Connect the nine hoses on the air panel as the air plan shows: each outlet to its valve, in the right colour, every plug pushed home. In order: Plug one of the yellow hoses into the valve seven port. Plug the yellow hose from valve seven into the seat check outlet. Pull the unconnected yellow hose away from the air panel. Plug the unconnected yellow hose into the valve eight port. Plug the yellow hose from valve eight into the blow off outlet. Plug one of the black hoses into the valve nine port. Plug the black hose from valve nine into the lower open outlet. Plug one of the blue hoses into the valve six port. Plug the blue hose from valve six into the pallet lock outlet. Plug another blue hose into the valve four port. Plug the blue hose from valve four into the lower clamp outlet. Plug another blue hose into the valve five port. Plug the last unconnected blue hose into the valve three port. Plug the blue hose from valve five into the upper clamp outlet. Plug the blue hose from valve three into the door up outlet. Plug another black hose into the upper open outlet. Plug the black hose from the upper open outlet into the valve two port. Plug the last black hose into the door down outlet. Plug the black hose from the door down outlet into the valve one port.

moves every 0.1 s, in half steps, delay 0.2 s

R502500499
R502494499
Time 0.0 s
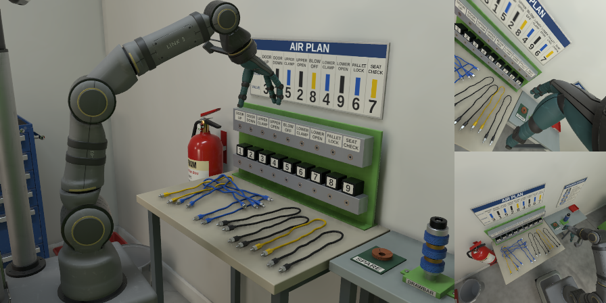C517 R516547505500600500586500551081t513490603i518589604m503590605e431539468

R502480499e500482500
R502462499e500464500
R502448499e500450500
R502444499e503450501
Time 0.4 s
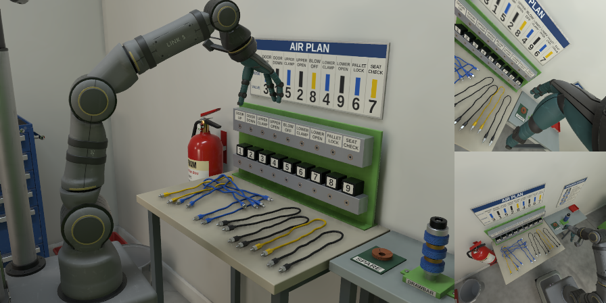C517 R516545505500600500586500551081t513490603i518589604m503590605e431539468

R503448501e503450501
R501460502e495450498
R500478500
hold
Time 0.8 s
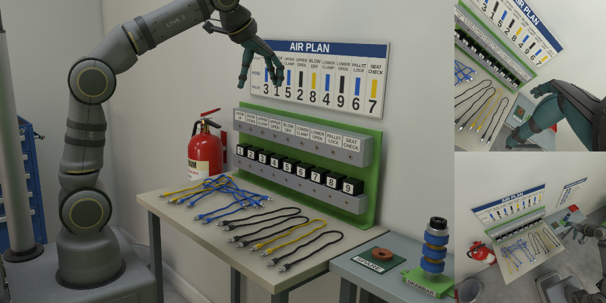C517 R516535505500600500586500551081t513490603i518589604m503590605e432530468

hold
hold
hold
hold
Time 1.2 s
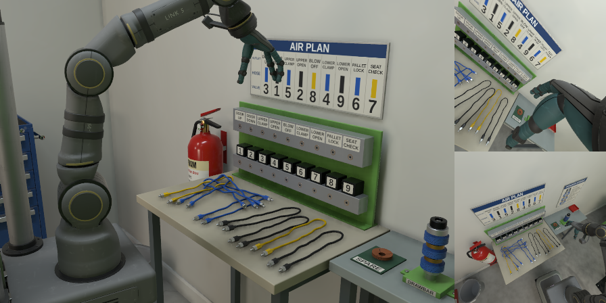C517 R516533505500600500586500551081t513490603i518589604m503590605e431525468

Ri499500500m500494500
Ri497500500m500472495
Ri496500500m501453477
Ri496500500m502458464
Rm503477467
hold
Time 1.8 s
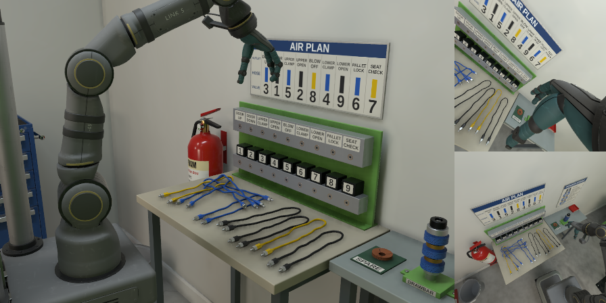C517 R516533505500600500586500551072t513490603i515589604m502559598e431526468

hold
Rm500500495
B501501500
B507505504
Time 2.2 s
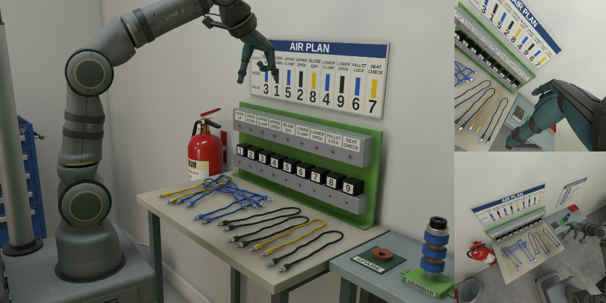C517 R516533505500600500586500551061t513490603i513589604m505537566e431526468

R503500501 B518513510
B531521516
B540528521
B545532525
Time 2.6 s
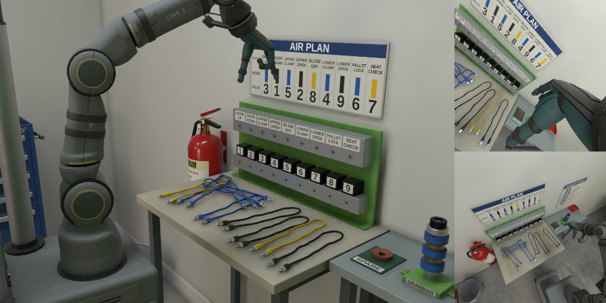C517 R517533509500600501585499552061t513489603i513589604m505537562e432526472

B546533525
B543531523
B535525519
B524517513
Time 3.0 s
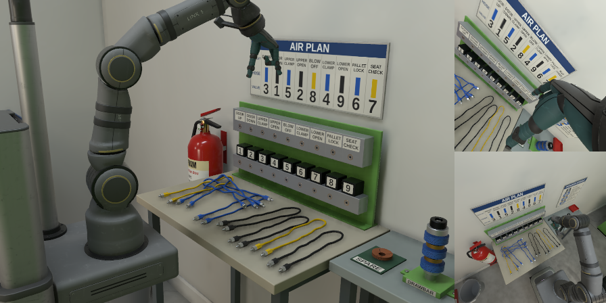C517 R522533538500600500582500558061t513489603i513589604m505537562e440526494

B511508506
hold
hold
hold
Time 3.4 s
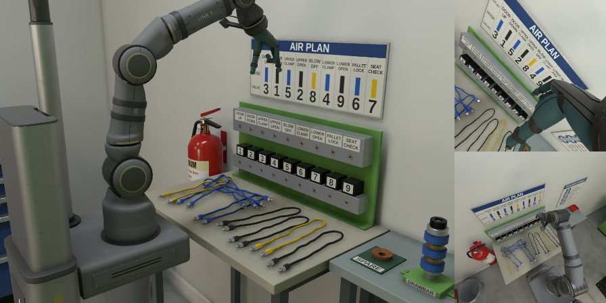C517 R525533556500600500579500561061t513489603i513589604m505537562e444526508

hold
hold
hold
R496510484501488502500t500502501i500494502
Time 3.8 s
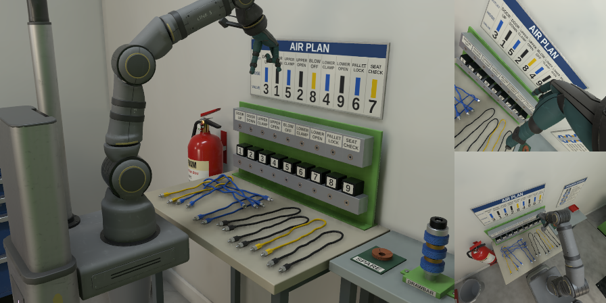C517 R524533555500600500579500561061t513489603i513589604m505537562e444526508

R490524472504472505500t500507501i500488496
R490550454508454508500t500510498i500485491
R495574446508442510500t500512494i500489487
R502594443508434510500i500491490
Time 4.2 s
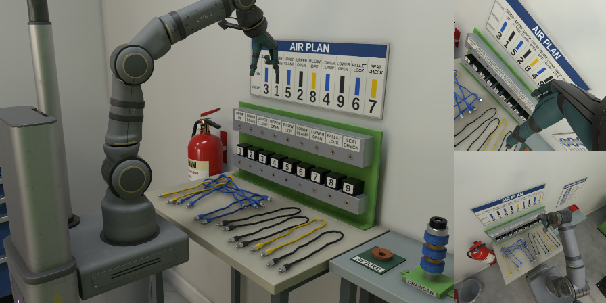C517 R523535553499600501575500566055t513491604i513582605m505537562e442525506

R505602444507434512500i501490495
R507606445505434513500t496497492i501490498
R508608447504436514500i501495500
R511610448503436512500t499499488i501495500
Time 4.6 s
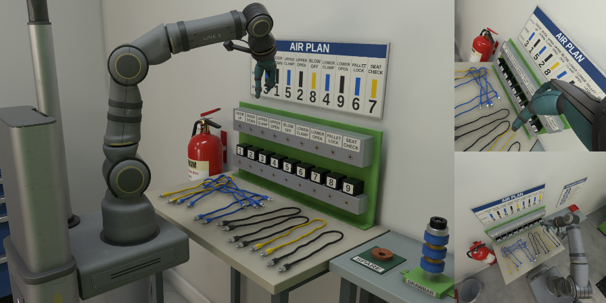C517 R522550543492600504544500590030t514509606i513566592m505537562e443525505

R510612450501438513500t500507492
R510614450500438511500t501511495
R510616452498438512500t501511498i500499500
R510618452496438512500t501505499
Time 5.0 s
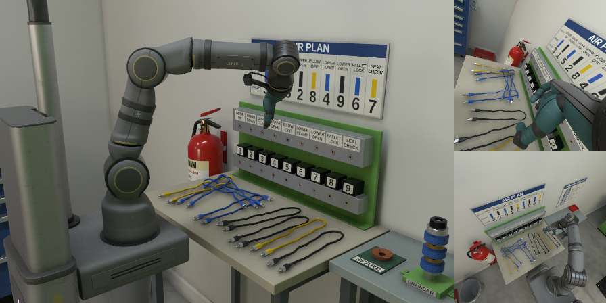C517 R523570533483599501506500600026t513509593i514558591m505537562e455528507

R511618454496440512500t500502500
R509620455496442510500t500501500
R509620455495442509500t500501500
R508622458493442509500t500503499i500496499m500500499
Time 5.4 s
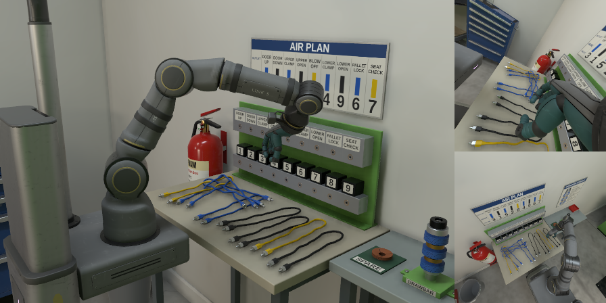C517 R525592524477597492468500595017t514518591i514558591m505537562e470535509

R509624459492444508500t500502500i499500500m500499500
R509620464492452506500t500504499i500497499
R507612469493460505500t500501500i500502500m500500501
R503594477496476502500
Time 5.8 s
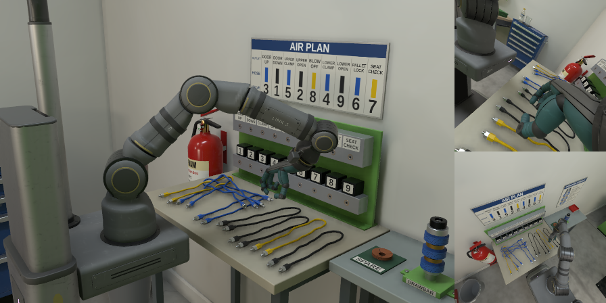C517 R526614516476595481436499577013t514520590i514556591m505537562e483545511

R503574486498488501500i500502501
R501544493
hold
hold
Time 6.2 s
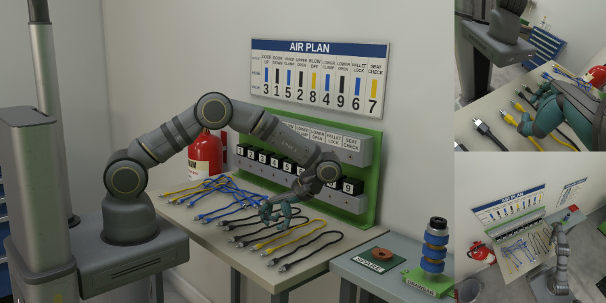C517 R527632511478594474423499564013t514522590i514557591m505537563e490554512

hold
hold
hold
hold
hold
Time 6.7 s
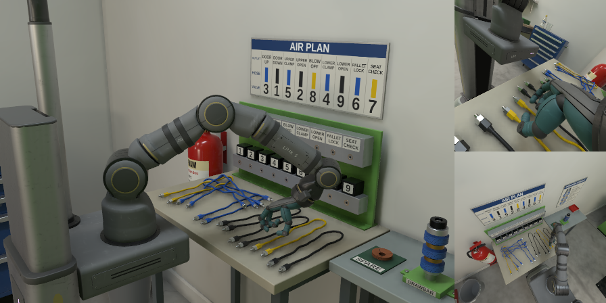C517 R527635510478594474423500564013t514521590i514558592m505537563e491555512

hold
R496516495508510508500
R489532489516520517500
R486546482523526523500
R486546482522526521500
R489542489515518515500e519540479
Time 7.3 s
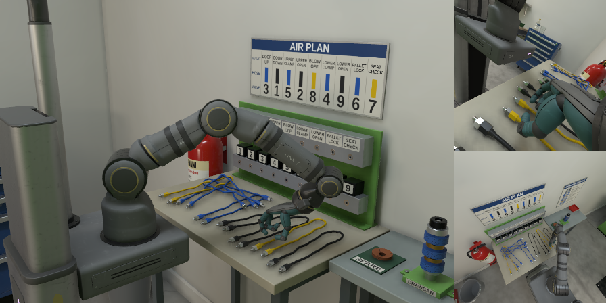C517 R526638510470594481428491569013t514521590i514558592m505537563e493558510

R494534496
R499522498503502501500
R502512499
R503504497499500498500
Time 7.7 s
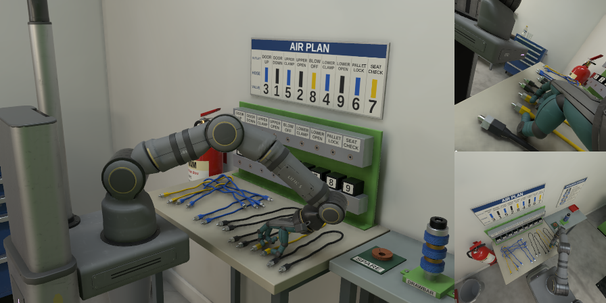C517 R524646508461592492437479574013t514521590i514558592m505537563e497565505

R504504494496500495500
R507504491487500490500
R507504491480500484500t500498501
R506504493477500481500
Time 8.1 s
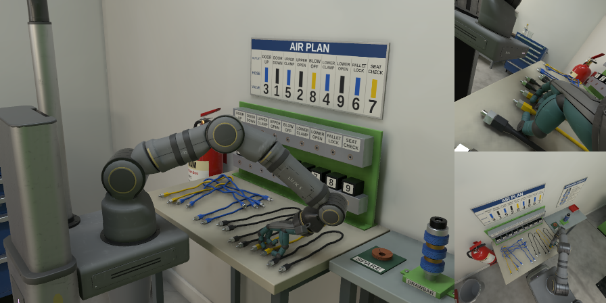C517 R524647507463592491436481575012t514523590i514558592m505537563e497566505

R503508497479498481500
R501510497
R500510500491500493500i499501501
Rt500501500
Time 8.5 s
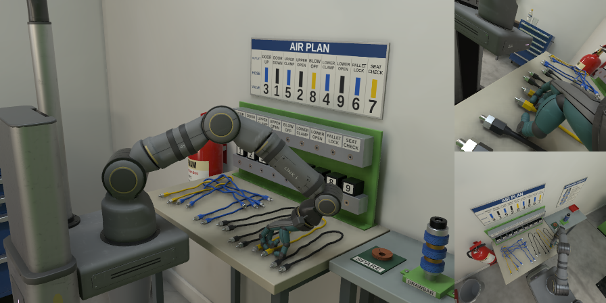C517 R526647506472594480435497576013t514521591i515556591m505537563e495561507

hold
Ri500501500
Rt500503500i500497500
Rt500505500i500495500
hold
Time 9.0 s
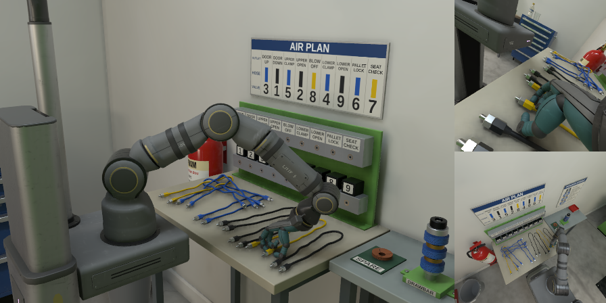C517 R526647506474594478435500576013t515522590i514557591m505537563e494560508

Ri501495500
Ri501495500
Rt500502500i500497500
Rt500507497i501492496m500500498
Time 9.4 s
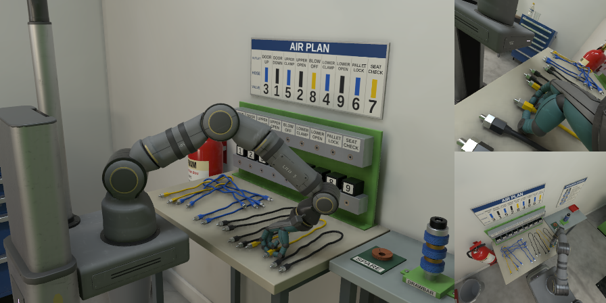C517 R526648505474594478435500576006t515526590i515552591m505537563e494560508

Rt501516491i503484489m500500497
Rt502520488i504482487
Rt502515492i503487492m500500497
Rt502512494i502489495
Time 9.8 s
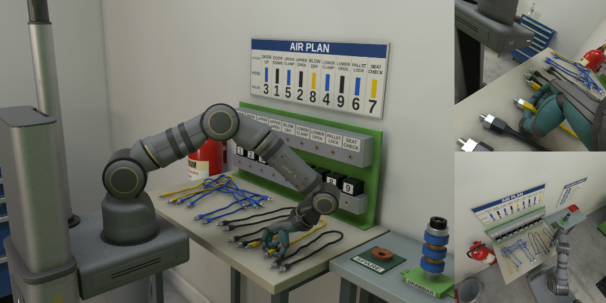C517 R526648505474594478435500576002t515528590i516548590m505537561e494560509

Rt502510496i502491496m500500497
hold
Ri502490495m500500497
hold
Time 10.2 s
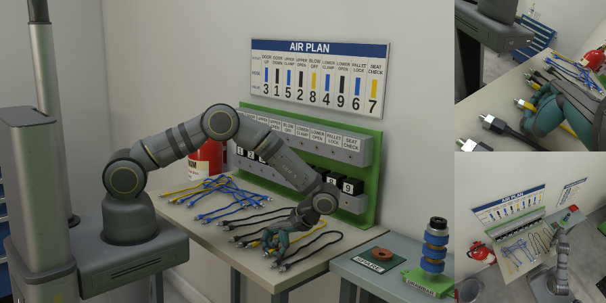C517 R526648506474594478435500576002t514528590i516548590m505537558e494560509

hold
Rt503511495m500500498
R500502500
hold
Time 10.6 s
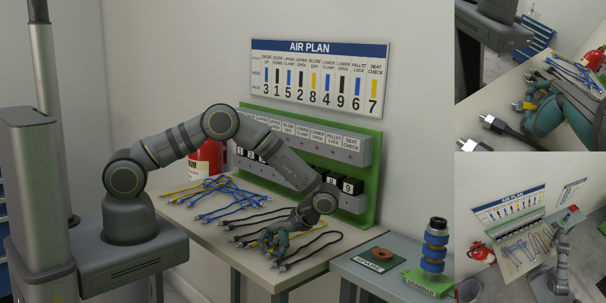C517 R526648506474594478435500576001t514528590i523546590m506537555e494560509

Rt504512494i495490494m500501499
Rt505515492i496487492
Rt505517490i498485490
Rt505519488i503483488
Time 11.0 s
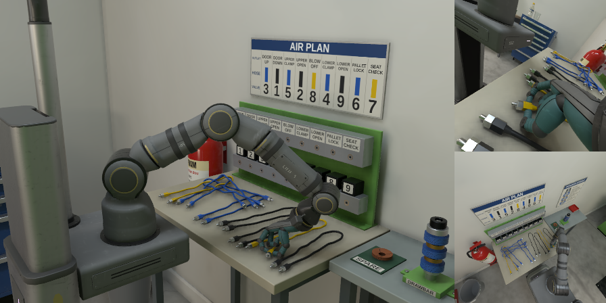C517 R526648506474594478435500576001t514529589i519548591m506537553e494560508

Rt504521486i505481487
Rt503520487i504482488
Rt501516491i503486492m500500499
Rt500512494i502489494m500501499
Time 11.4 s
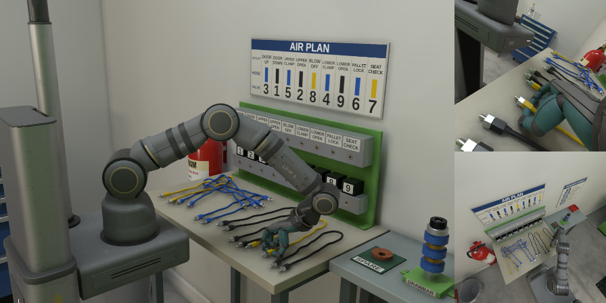C517 R526648506474594478435500576001t518529589i516548590m505538553e494560509

R500500500
R500496500t501515491i503486491
R498490501t501511494i501489494
R500482500i501490495m500499500
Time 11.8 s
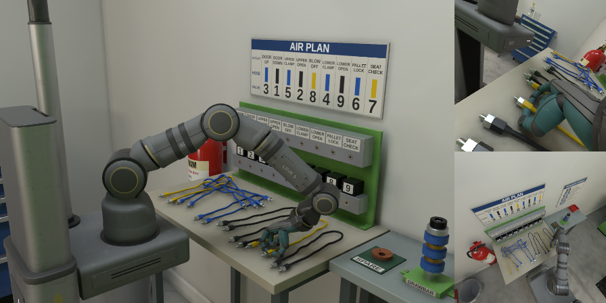C517 R526648506474594478435500576002t517528590i517548591m505539552e494560508

R500476500t500510495i502491495
R500466500
R500458500
R501446502
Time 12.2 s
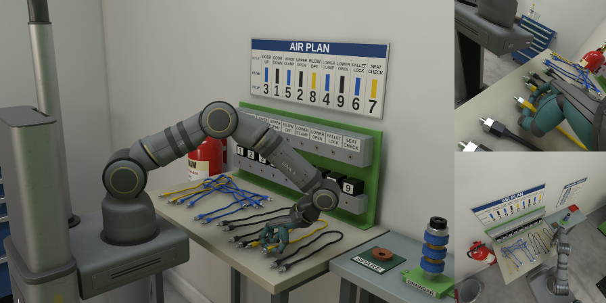C517 R526645505474594478435500576002t517528590i517548591m506538552e493558508

R502436504501508502500
R504424505503528503500
R505416507503550503500
R508420508507566501500
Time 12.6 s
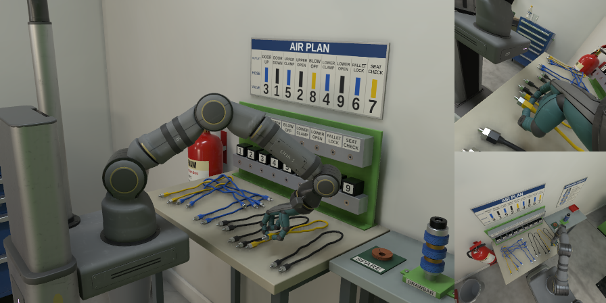C517 R526634506473594479437500578002t517528590i516548591m506538552e491554508

R509428511508574499500t500513493i502488492m500500501e461456484
R510440513509580496500t501516491i503485490
R510450518508584494500t501518490i503484489
R508458518510586492500t501517490i503485490
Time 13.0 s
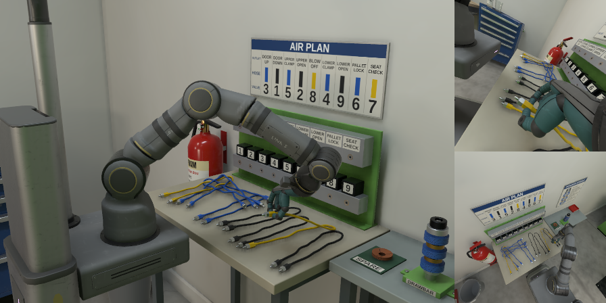C517 R527621508468595495474497596002t517528589i516548591m505538552e485546505

R509464520509586490500i504484489
R507470523505586487500t502519488i504482487
R508476525503588486500t503521486i505480485
R507480527501588487500t502522485i505479484
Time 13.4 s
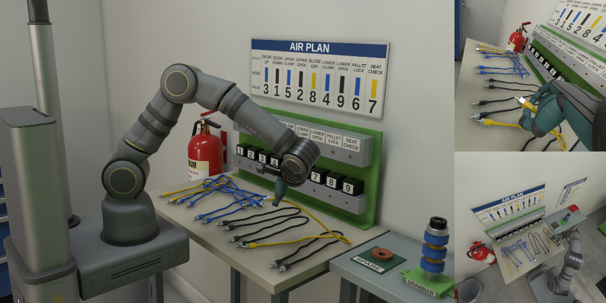C517 R529613512476596515527491596001t516529589i515548591m505538553e473536503

R507484527501588487500t502523484i505478483
R508488529498588486500t502523485
R511492530496588486500
R512496534495588487500
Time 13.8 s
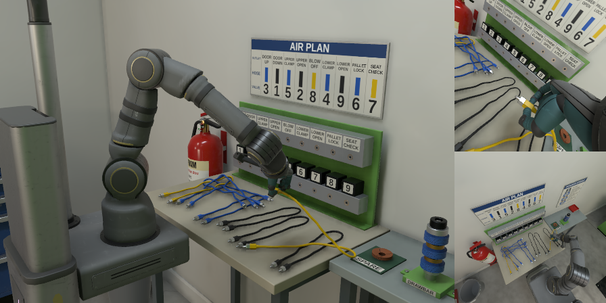C517 R531610518496597524573486567001t517530589i516548591m505538553e455528503

R513498536493588488500
R514502538492590490500
R514504540492588490500
R518508542492588492500
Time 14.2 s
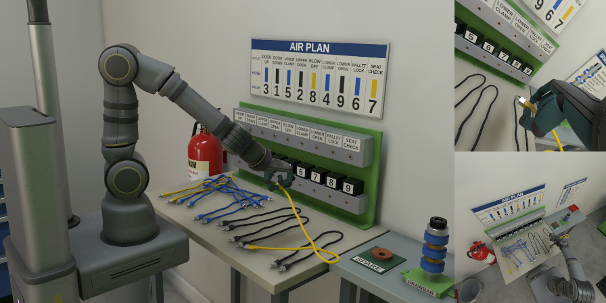C517 R534609523515597518596481519001t517530589i516548591m505538553e439525502

R519508546494586492500
R522514552494586492500
R523518555496584491500e589522582
R526524561498580490500
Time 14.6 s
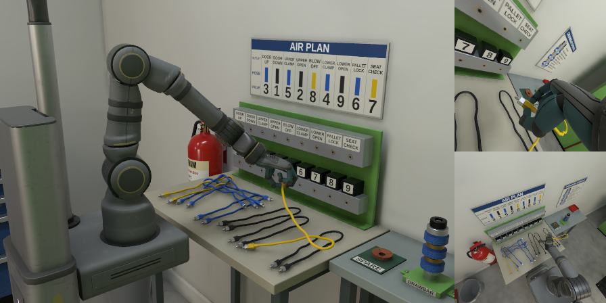C517 R537611530526597503591477466001t516530589i516548591m505538553e442525506

R528532566500572489500
R534544575505548485500
R541554583511524480500
R545562587516504476500
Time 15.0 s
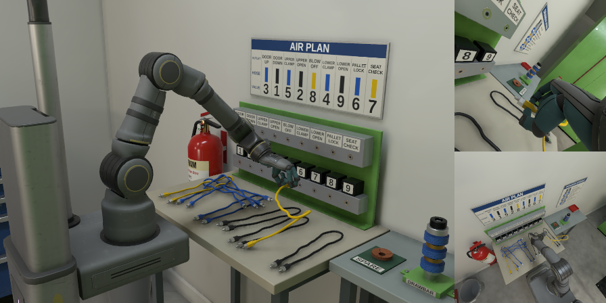C517 R542615540530595489563472427001t516530589i516548591m505538553e458531521

R547564587518494475500
R547562582516492480500
R547554571513492484500
R544542558
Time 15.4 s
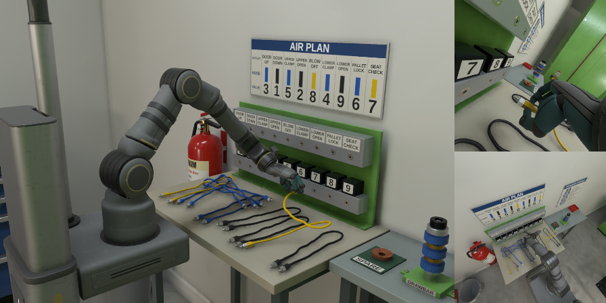C517 R550626556542591496555470422001t516530589i516548591m505538553e468542535

R537528541
R523514523
hold
Rt502521487i505478484
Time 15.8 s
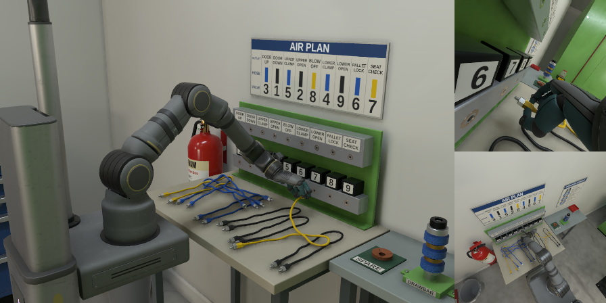C517 R557634566547588500555471422001t516530589i516548591m505538553e474552542

Rt502518490i504481487m500501499
Rt501514493i503485491m500501498
Rt501511495i502488493
Rm500499500
